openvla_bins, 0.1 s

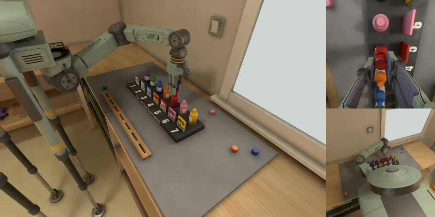R 62 -99 837, -2 77 64, -84 33 -43, 25. Base. Camera 606, 2 -77 -64

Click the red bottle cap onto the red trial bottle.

128 129 129 128 128 128 35 128 128 128
